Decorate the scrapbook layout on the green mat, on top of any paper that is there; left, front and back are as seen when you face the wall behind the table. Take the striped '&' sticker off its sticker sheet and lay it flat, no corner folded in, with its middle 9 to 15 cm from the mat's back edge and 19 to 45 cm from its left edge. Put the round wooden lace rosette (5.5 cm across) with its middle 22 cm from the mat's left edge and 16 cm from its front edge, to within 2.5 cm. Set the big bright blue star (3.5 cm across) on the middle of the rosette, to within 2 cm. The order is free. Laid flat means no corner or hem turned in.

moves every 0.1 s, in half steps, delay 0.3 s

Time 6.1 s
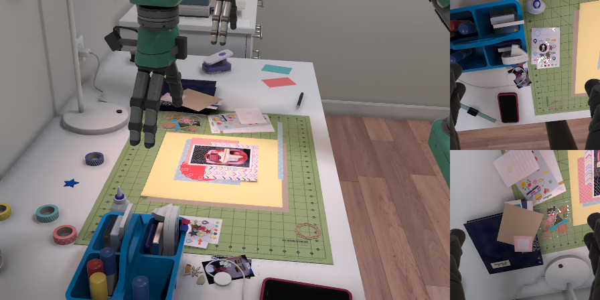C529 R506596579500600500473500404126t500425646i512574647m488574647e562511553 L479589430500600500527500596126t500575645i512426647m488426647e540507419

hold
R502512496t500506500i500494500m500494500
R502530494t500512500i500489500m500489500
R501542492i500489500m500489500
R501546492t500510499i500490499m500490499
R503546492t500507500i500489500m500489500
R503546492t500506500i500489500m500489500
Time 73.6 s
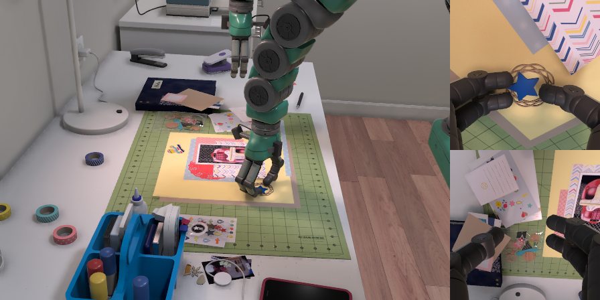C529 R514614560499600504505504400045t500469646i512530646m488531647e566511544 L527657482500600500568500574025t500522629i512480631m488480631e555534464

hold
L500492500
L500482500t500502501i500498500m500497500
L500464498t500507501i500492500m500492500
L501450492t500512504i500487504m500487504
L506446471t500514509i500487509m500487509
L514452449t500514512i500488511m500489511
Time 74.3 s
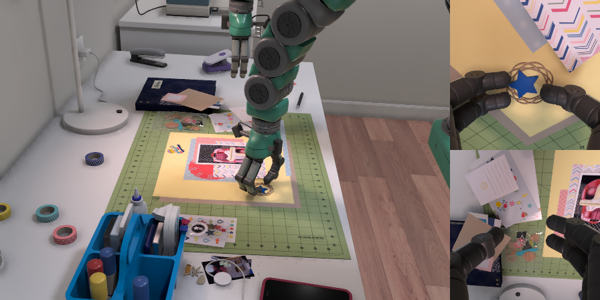C529 R514614560499600504505504400045t500469646i512530646m488531647e566511544 L527655482500600500568500574028t500523629i512478631m488478631e556532464

L519470430
L522490420t500505505i500494505m500494505
L524500414t500502502
L522500416
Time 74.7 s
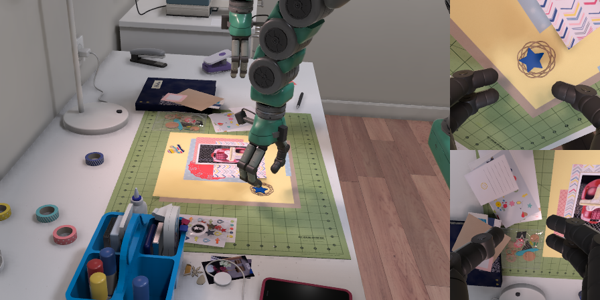C529 R514614560499600504505504400045t500469646i512530646m488531647e566511544 L528644476499600500568500574057t500538638i512464639m488464639e560523457

L524508420
L519514428
L514522451
L506526475
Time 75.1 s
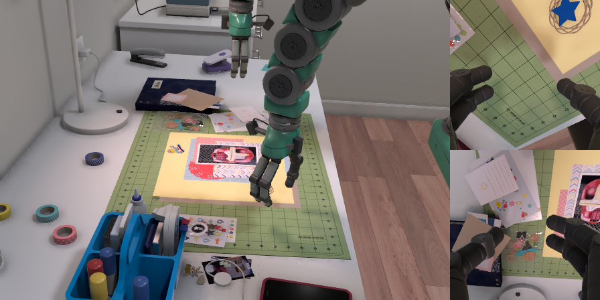C529 R514614560499600504505504400045t500469646i512530646m488531647e566511544 L533643459500600500568500574069t500544644i512458643m488458644e562519444

L499518492
hold
hold
hold
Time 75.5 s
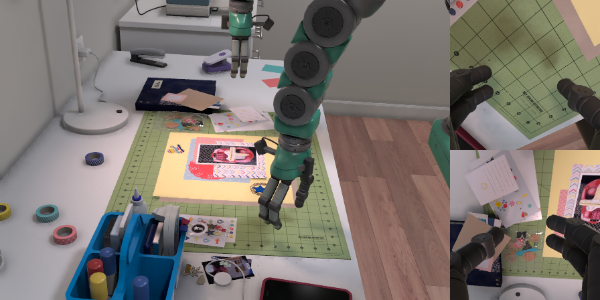C529 R514614560499600504505504400045t500469646i512530646m488531647e566511544 L537647448500600500568500574069t500543643i512458644m488458644e561520437

L500514500
L500528500
L502530498
L502522498
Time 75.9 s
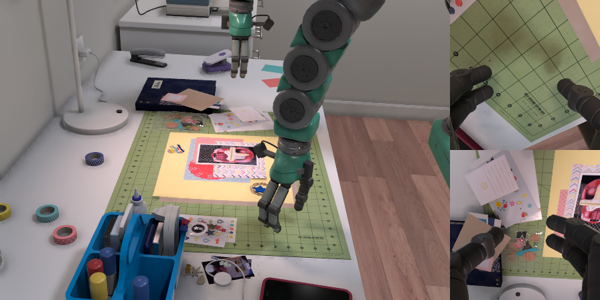C529 R514614560499600504505504400045t500469646i512530646m488531647e566511544 L536648448500600500568500574069t500543643i512458644m488458644e561521437

L502516500
L500512500
hold
hold
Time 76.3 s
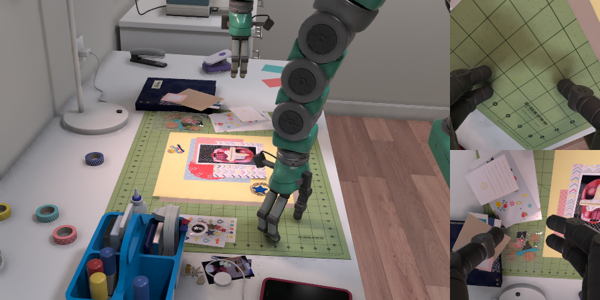C529 R514614560499600504505504400045t500469646i512530646m488531647e566511544 L536654447500600500568500574069t500543643i512458644m488458644e558525438

Li500500501m500500501
Lt500499500
L496506500
L492506499
L486506497502502500500
L482506495502504500500m500498501
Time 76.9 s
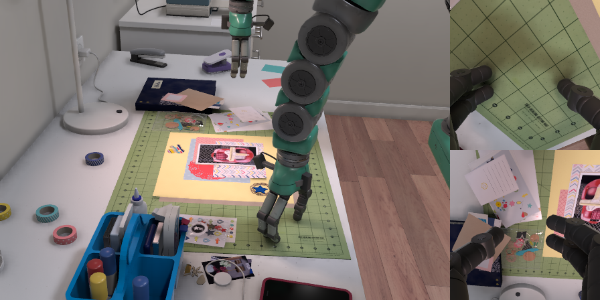C529 R514614560499600504505504400045t500469646i512530646m488531647e566511544 L536654447500600500568500574068t500543643i512458644m488458644e558526438

L477506494502504500500i500497501e478508480
L475506494502504500500i500496501m500495501e476508480
L475506494502504500500i500495501m500494501e479510484
L477506494500504500500i500494501m500493501e481508487
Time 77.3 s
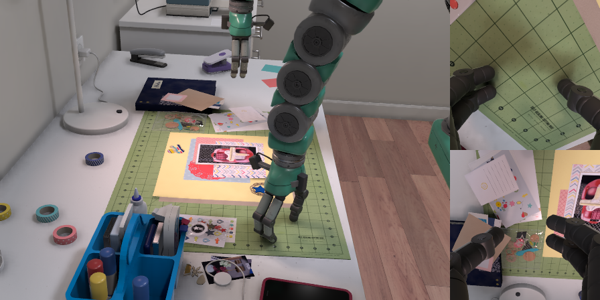C529 R514614560499600504505504400045t500469646i512530646m488531647e566511544 L534654447500600500568500573065t500544643i512461644m488461644e556526438

L484506495m500492501e485508489
L490506497502502500500t500498500i500494501m500493501e489506493
Li500494501m500493501e492506495
hold
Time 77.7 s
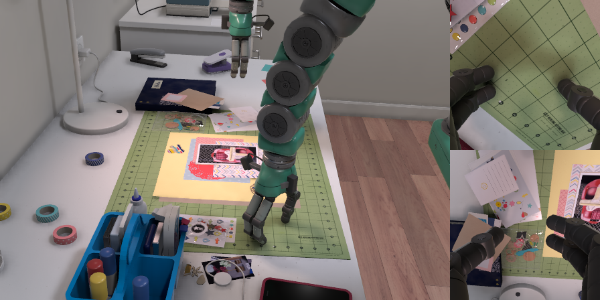C529 R514614560499600504505504400045t500469646i512530646m488531647e566511544 L530654445500600500570501571066t500544643i512460644m488461644e553527435

Li500494501
hold
Lt500499500
L500500500i500494500m500493500
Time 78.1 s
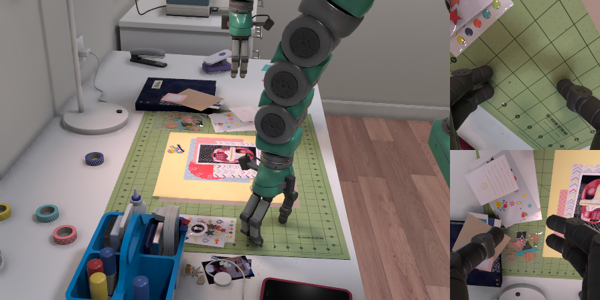C529 R514614560499600504505504400045t500469646i512530646m488531647e566511544 L528654445499600500571501571067t500543643i512459644m488459644e553527435

L500488498t500499500
L500466498t500501500i500498500m500498500
L498444496i500503500m500503500
L495430490i500504500m500505500
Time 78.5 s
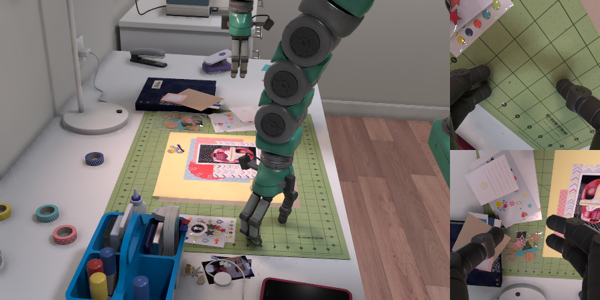C529 R514614560499600504505504400045t500469646i512530646m488531647e566511544 L528654445499600500571501571071t500542643i512455645m488454644e553527435

L495424480
L492424471
L487426461
L486434453
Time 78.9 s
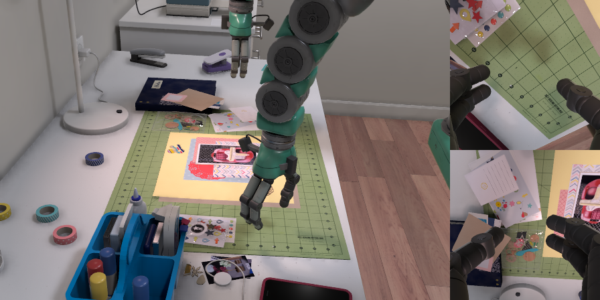C529 R514614560499600504505504400045t500469646i512530646m488531647e566511544 L528642443499600501571500571070t500543643i512456644m488456644e557519431

L484440449
L486450453
L487462463
L494478476
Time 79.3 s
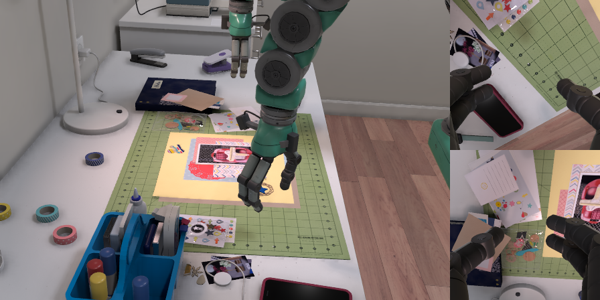C529 R514614560499600504505504400045t500469646i512530646m488531647e566511544 L526626435499600501571500571069t500543643i512457644m488457644e563508421

hold
hold
hold
hold
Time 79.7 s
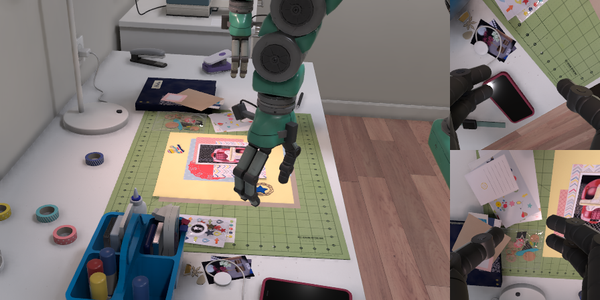C529 R514614560499600504505504400045t500469646i512530646m488531647e566511544 L524619428499600501571500571069t500543643i512457644m488457644e565503414

L521508514502494496500
L542516531503488492500
L559522544503486490500
L570524551503486490500
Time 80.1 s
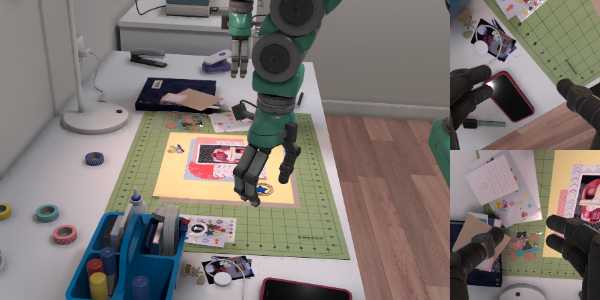C529 R514614560499600504505504400045t500469646i512530646m488531647e566511544 L524619428500600501570500571069t500543643i512457644m488457644e565503414

L574524555505486490500
L574526555505486490500e514510523
L574528553505484488500
L572526555505484490500
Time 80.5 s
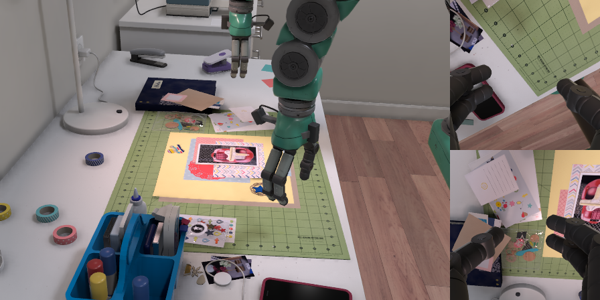C529 R514614560499600504505504400045t500469646i512530646m488531647e566511544 L535624437506600503563494577069t500543643i512457644m488457644e568504420

L572526553505486490500
L574528553505486490500
L572534551505486490500
L566540549505486490500
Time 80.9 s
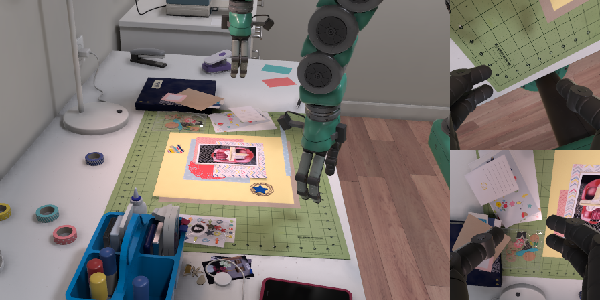C529 R514614560499600504505504400045t500469646i512530646m488531647e566511544 L551629448512599507554488583069t500543643i512457644m488457644e572507426

L557550540505486490500
L546556531505486490500
L530552520503488492500
L515544513504490494500
